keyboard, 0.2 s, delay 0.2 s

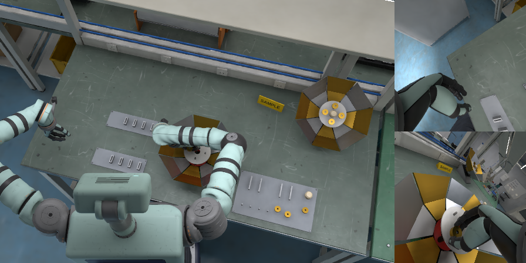R -55 1608 651, 0 100 0, 100 0 0, 19, tips 12 22 104, 19 54 105, 5 54 105. L -544 1502 662, 60 80 -1, 80 -59 15, 16, tips 13 -25 105, 20 -54 105, 6 -54 106. Base. Camera 1718, -1 91 41, 100 1 0

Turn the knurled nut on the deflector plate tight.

R> e3 x15
